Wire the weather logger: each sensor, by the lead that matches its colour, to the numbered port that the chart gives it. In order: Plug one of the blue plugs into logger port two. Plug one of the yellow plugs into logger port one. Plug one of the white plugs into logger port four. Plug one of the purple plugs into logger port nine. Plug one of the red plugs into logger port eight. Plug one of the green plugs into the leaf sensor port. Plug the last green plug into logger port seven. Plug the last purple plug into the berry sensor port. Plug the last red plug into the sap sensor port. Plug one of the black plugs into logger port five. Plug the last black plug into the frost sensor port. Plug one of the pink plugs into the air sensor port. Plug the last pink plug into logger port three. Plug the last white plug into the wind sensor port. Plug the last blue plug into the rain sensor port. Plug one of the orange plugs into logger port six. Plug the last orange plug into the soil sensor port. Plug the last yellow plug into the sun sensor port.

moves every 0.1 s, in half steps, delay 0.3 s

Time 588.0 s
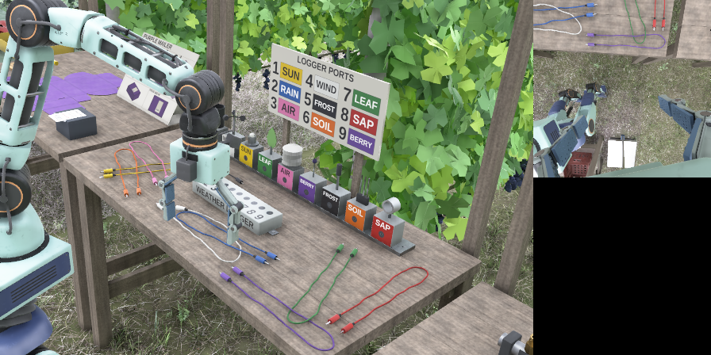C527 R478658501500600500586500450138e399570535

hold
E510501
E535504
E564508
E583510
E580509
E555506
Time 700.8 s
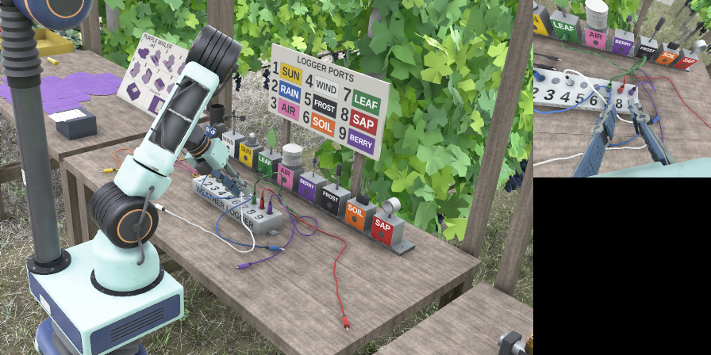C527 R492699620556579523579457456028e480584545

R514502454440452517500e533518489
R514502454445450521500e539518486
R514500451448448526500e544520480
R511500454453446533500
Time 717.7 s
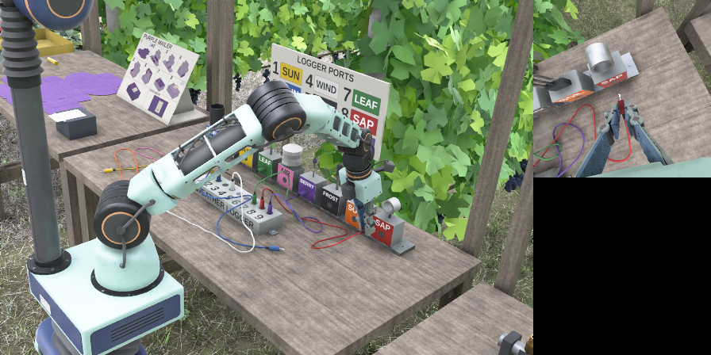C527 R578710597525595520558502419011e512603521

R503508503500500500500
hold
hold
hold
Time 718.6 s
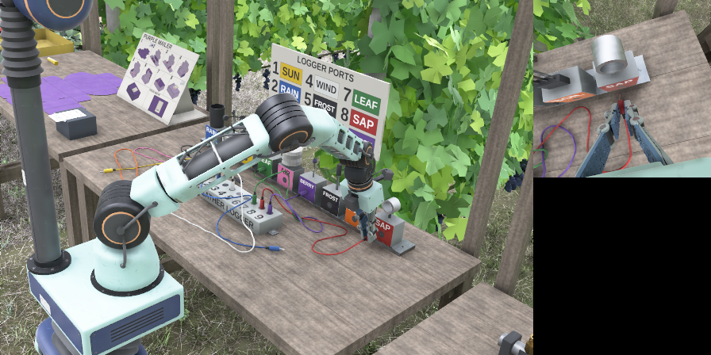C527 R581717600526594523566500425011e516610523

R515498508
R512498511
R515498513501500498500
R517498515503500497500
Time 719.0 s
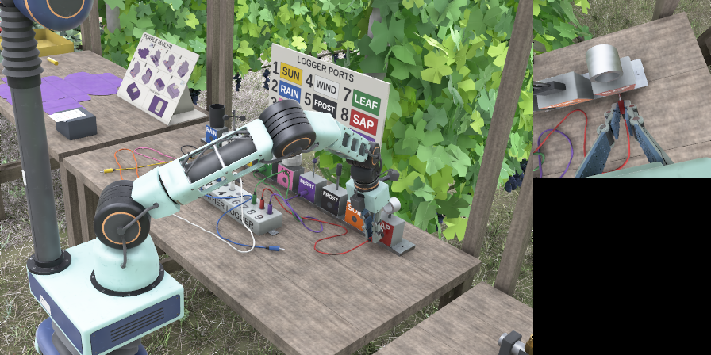C527 R584717600524595522566501425011e518613523

R520496517504500495500
R523494520505500494500
R527492524507500492500
R529492525
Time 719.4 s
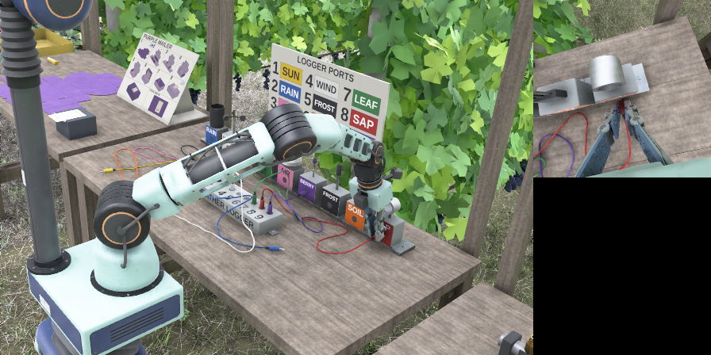C527 R587717602524595522566501425011e518616525

R526492522507500492500
hold
hold
R515494513504500493500
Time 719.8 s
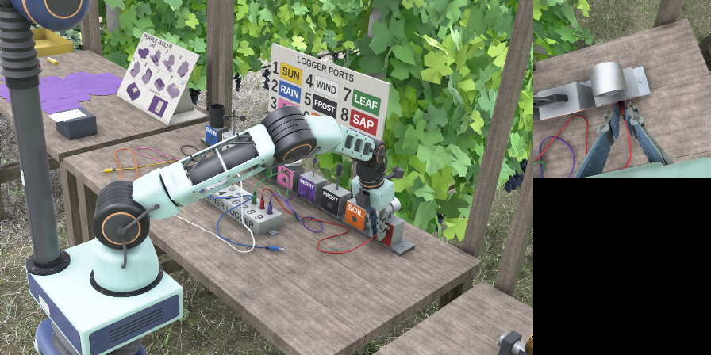C527 R588717604524594522566501425012e519618526

R509496508501500496500
R508496507
hold
hold
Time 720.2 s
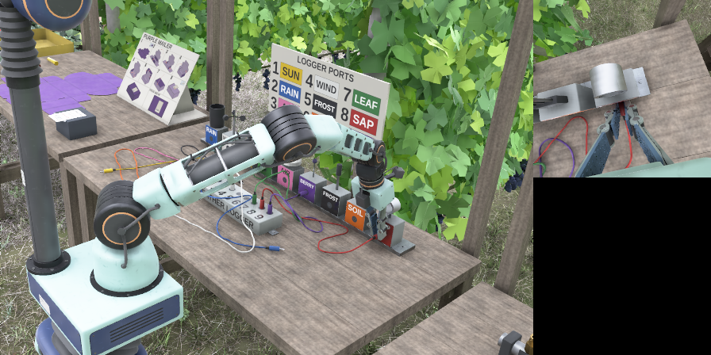C527 R588717604525594522566500425011e519617527

R502498501501500498500e502502491
R497500497e502498489
R495500496500500500500e500496494
R495500496499500502511
hold
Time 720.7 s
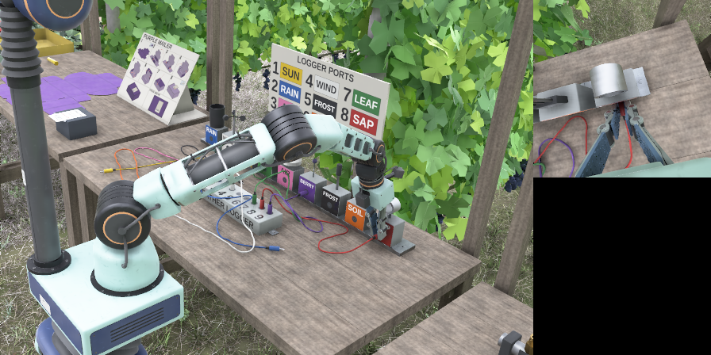C527 R588717604525594522566500425011e519617526

hold
hold
R500500500500500500497
R498492499
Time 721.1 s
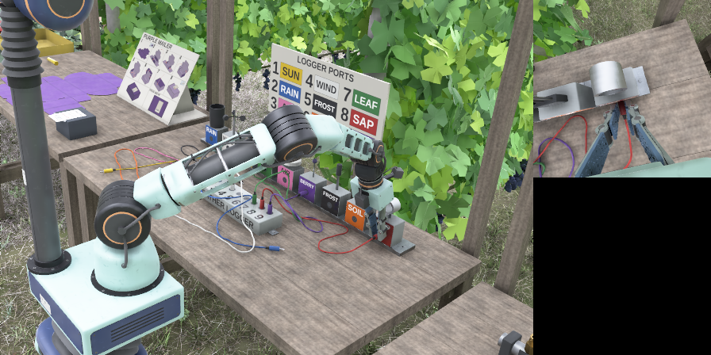C527 R588717603525594522566500425020e519617525

R495482496500498500500
R489468498496496499500
R482456500491490498500
R466450505481478494500
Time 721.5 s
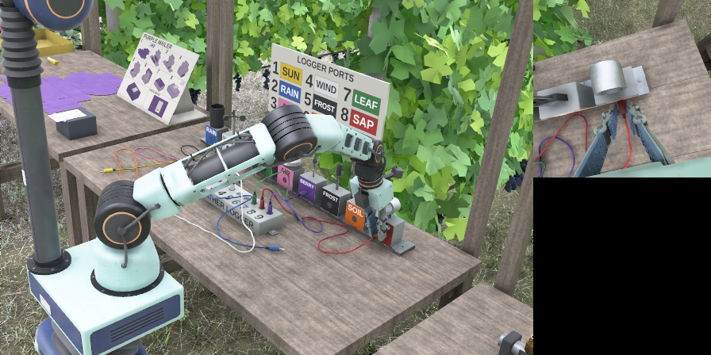C527 R588717603525594522566500425019e519616525

R454450510473468492500
R442454521461456490500
R434460527453446490500
R428464530447442493500
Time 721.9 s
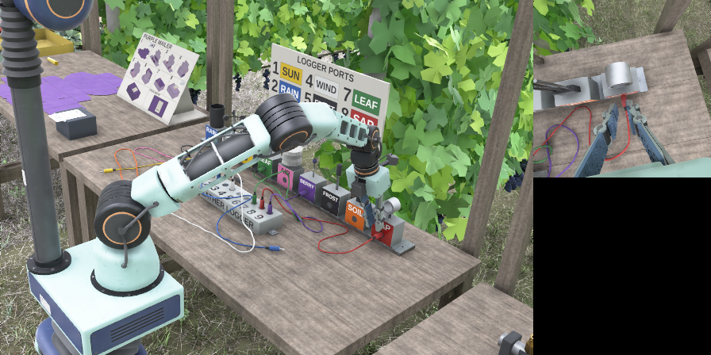C527 R583708603526595517572493431019e515610526

R427466529445440497500
R425466530442440502500e469514574
R427466532442440508500e472526577
R428466530444442512500e470530580
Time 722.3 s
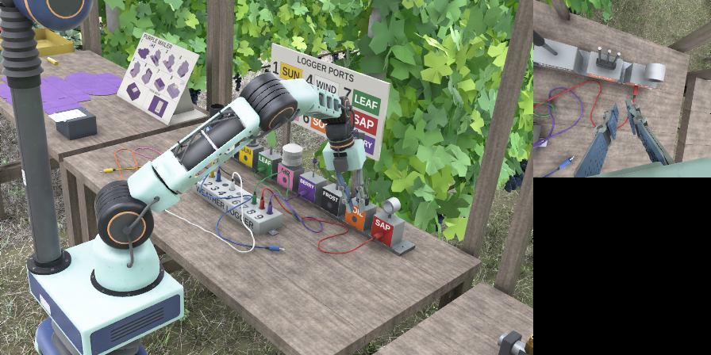C527 R569698608530595496591470470019e507604538

R428466530444446515500e464536580
R434470527449454516500
R446478522457462516500
R467484513470474510500
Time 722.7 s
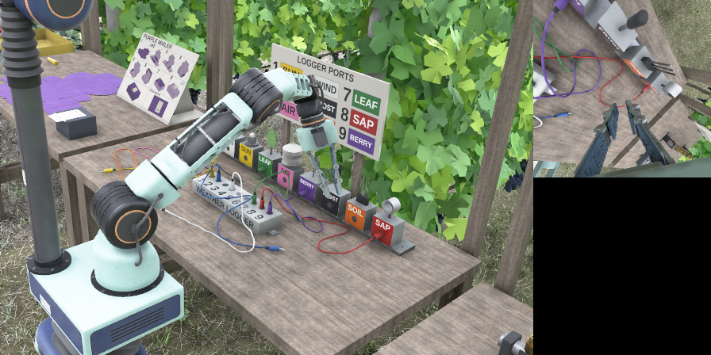C527 R553691614534590471593473526019e500608554

R479490508481484507500
R490496505492492503500
hold
hold
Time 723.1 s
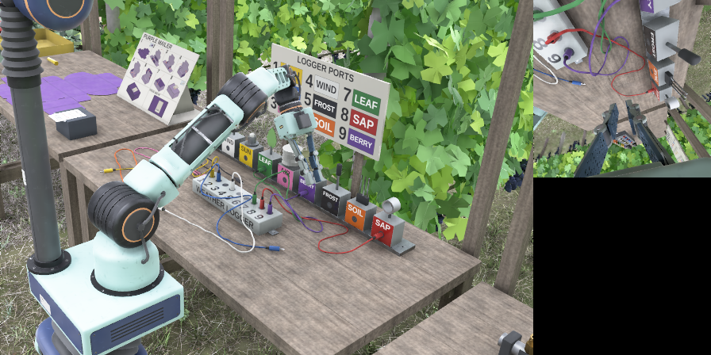C527 R541685619536581454582496557019e493615568

R500502500
hold
B500502500
B500505500
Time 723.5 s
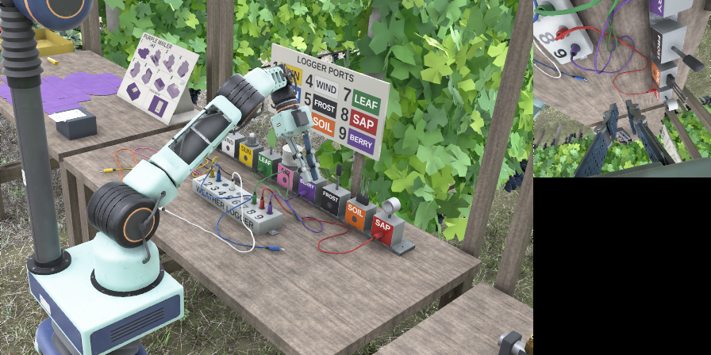C527 R540684620536580452580500560019e492616569

B500508500
B500511500
B500514500
B500517500
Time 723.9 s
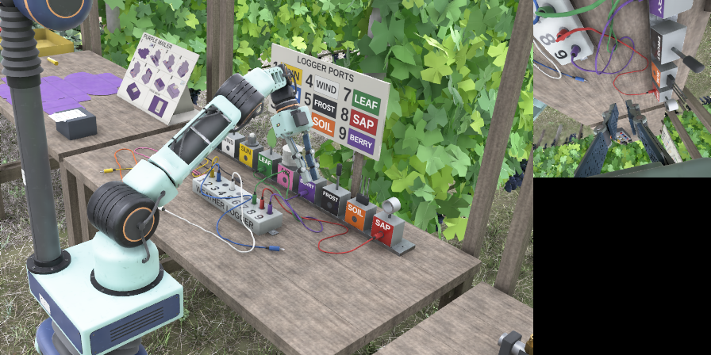C527 R539685620536580452580500560019e491616570

B500519500
B500522500
B501525500
B501527500
